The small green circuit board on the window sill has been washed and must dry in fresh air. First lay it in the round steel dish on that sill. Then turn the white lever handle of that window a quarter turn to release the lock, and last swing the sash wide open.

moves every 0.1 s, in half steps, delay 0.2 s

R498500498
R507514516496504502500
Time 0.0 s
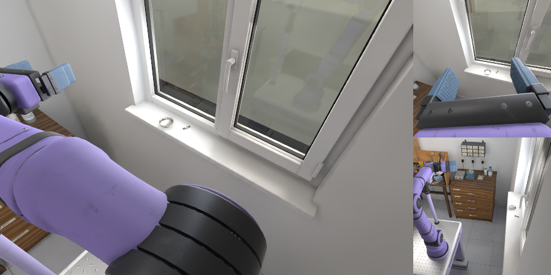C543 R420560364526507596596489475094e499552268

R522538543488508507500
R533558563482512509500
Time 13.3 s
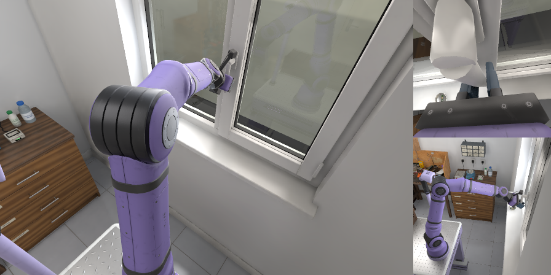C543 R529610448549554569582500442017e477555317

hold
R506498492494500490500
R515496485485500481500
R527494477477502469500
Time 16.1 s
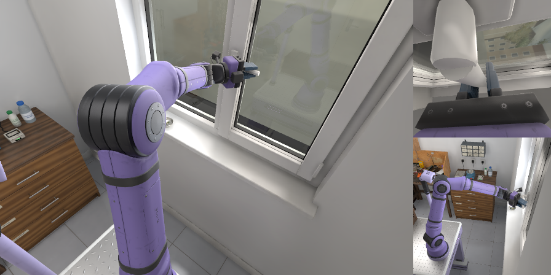C543 R547586435593501536500400502017e471557320

R485478481500492496500
R474484457500484500500
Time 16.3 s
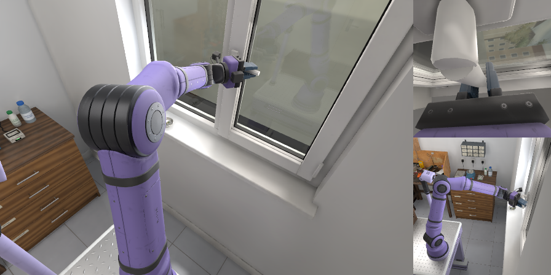C543 R547586435593501536500400502017e471557320

R465484429500476500500
R460490414500470500500
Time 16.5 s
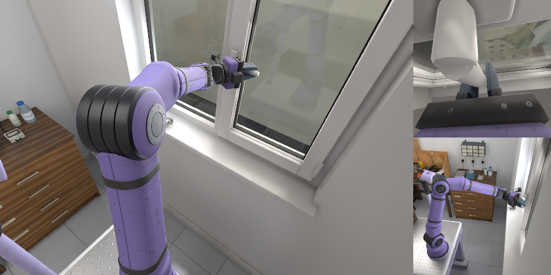C543 R545586431591501542500400502017e472554313

R464490401500468500500
R468490399500468500500
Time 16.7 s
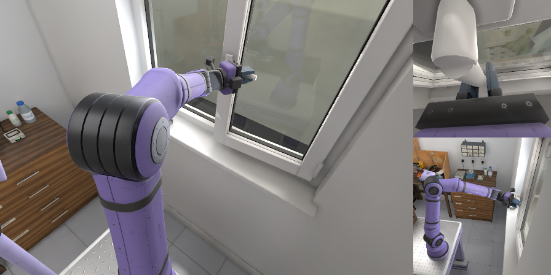C543 R541586421585501553500400502017e477551298

R476490399502470500500
R482490399502470500500e570516353
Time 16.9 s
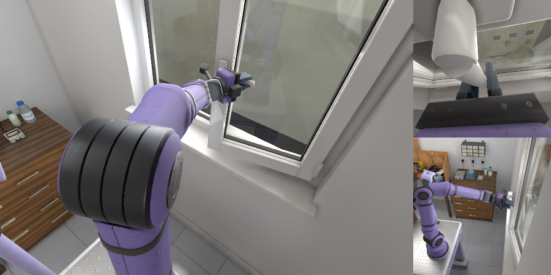C543 R537586411577501564500400502017e484550281

R490492396500468500500e574532349
R496492396500468500500e572546349
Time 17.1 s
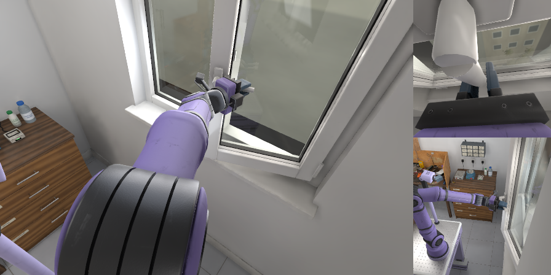C543 R535586399568501573500400502017e492551264

R502492396500468500500e570562349
R508492398500470500500
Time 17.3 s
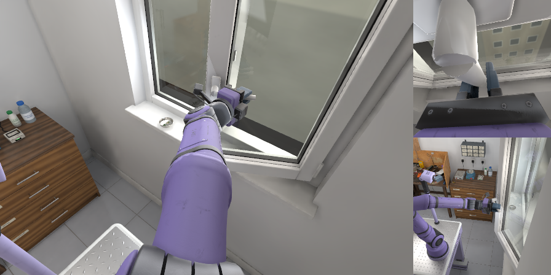C543 R535586385555501583499400502017e501557247

R516492399502470500500
R522492399502470500500
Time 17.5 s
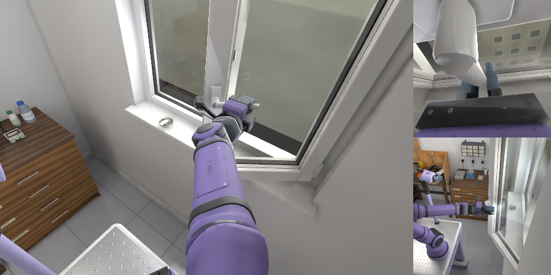C543 R535587377547502588499400502017e508565230

R530492401502468500500
R536492402500468500500
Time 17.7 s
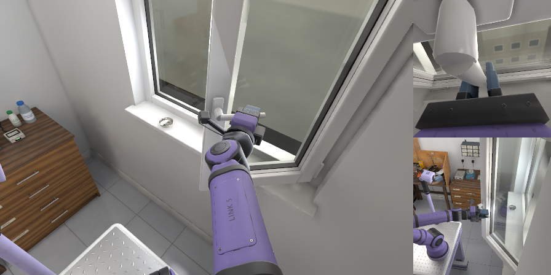C543 R538587366535501594499400502017e513576215

R542492404500470500500
R548490410502470500500
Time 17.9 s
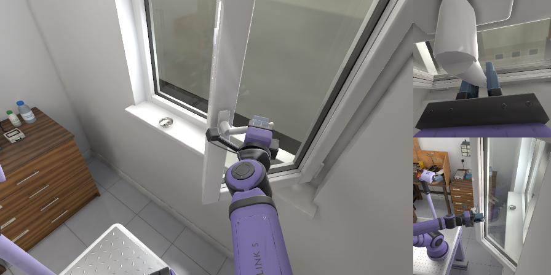C543 R542587355522502598499400502017e516587203

R554490414502470500500
R559490419502470500500
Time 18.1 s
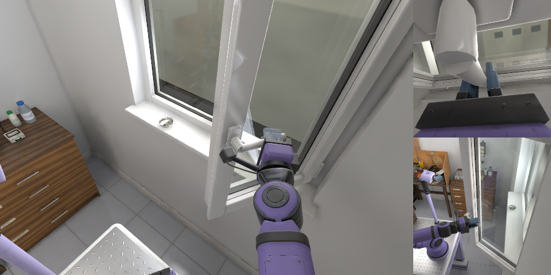C543 R547587345509502600498400502017e516597195

R553490434502476500500
R546490450502480500500
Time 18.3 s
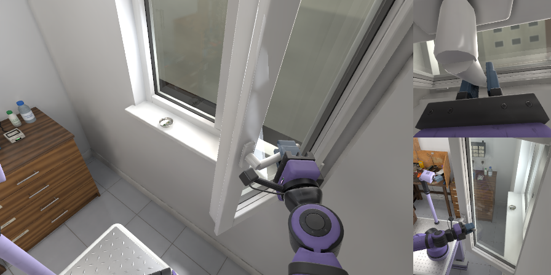C543 R553587335496502600498400502017e518604190

R535490467502486500500
R525490477502492500500
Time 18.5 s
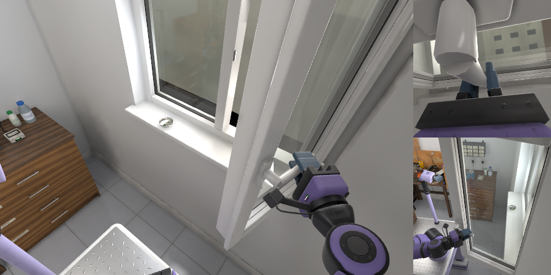C543 R560587328485502599498400501017e520608188

R512490492502496500500
hold
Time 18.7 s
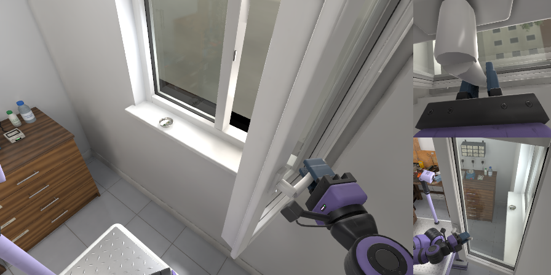C543 R562587326483502598498400501017e522610188

R498490504
hold
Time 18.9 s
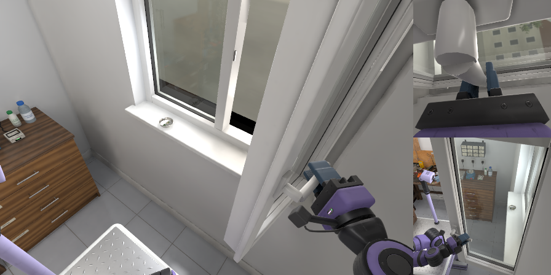C543 R562587325482501598499400501017e522610188

R498494504500502500523
hold
hold
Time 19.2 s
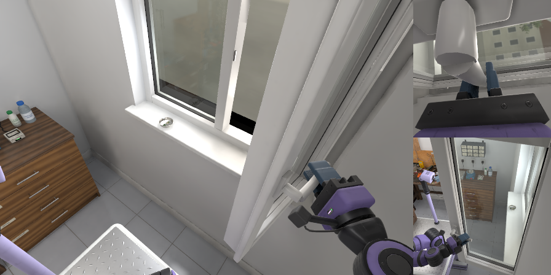C543 R562587325482502598499400501018e522610188

hold
R498498494500502500540
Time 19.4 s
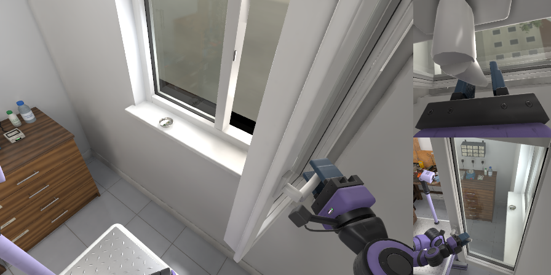C543 R562586326482501598499400501040e522610188

R503500466500500500540
R507500438500498500533
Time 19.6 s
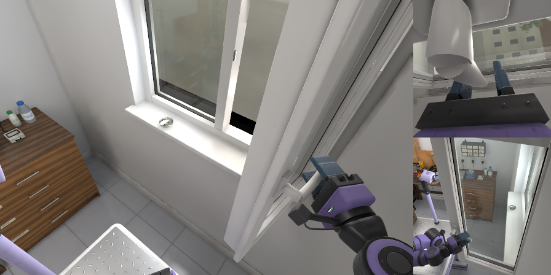C543 R563586326483501599499400501061e522610188

R513498417
R512498411
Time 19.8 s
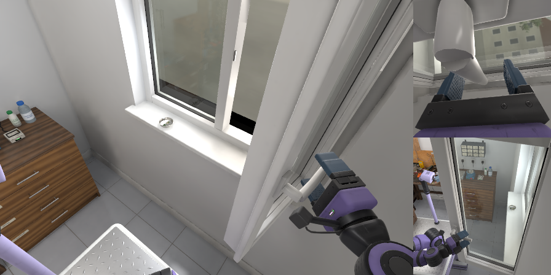C543 R563587321482501598499400501090e518612185

R511498421
R508496442
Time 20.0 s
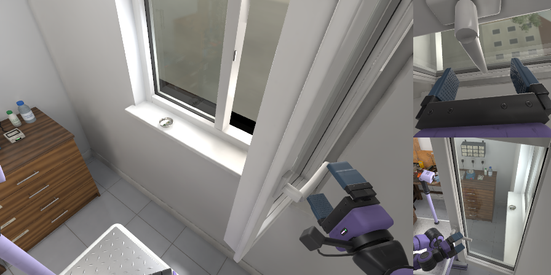C543 R566587309482501598499400501094e512615181

R503496468
hold
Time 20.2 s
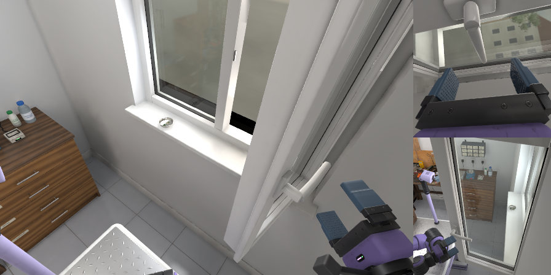C543 R567587303482501598499400501094e509617179

hold
hold
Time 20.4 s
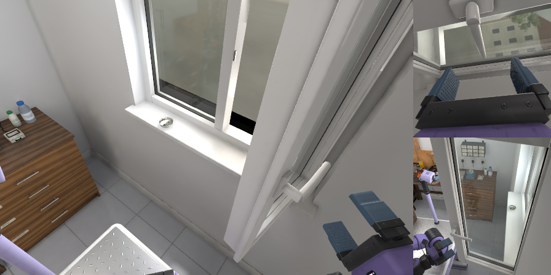C543 R567587300482502598499400501094e508617179

hold
hold
R496498502
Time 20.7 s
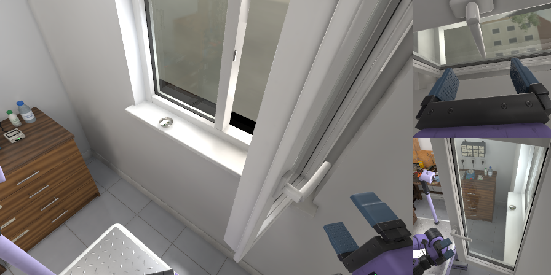C543 R567587301482502598499400501094e508617179

R494498504
hold
hold
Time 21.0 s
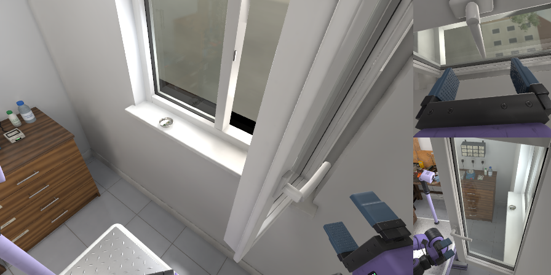C543 R567587301482502598499400501094e508617179

hold
hold
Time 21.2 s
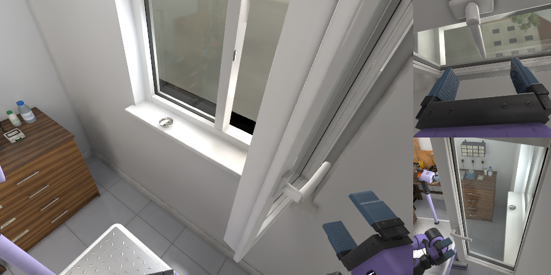C543 R567587301482502598499400501094e508617179

hold
hold
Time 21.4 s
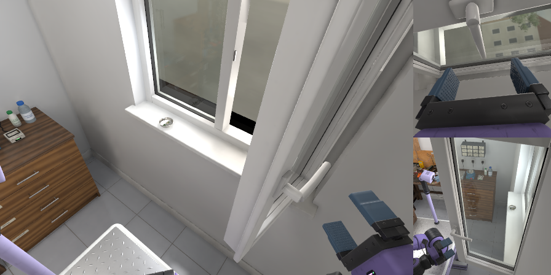C543 R567587301482502598499400501094e508617179

hold
hold
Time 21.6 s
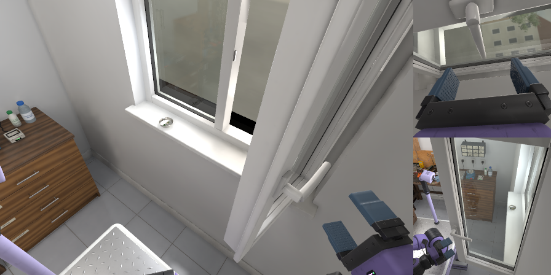C543 R567587301482502598499400501094e508617179

hold
hold
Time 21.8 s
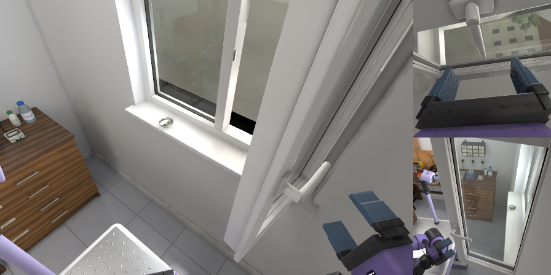C543 R567587301482502598499400501094e508617179

done
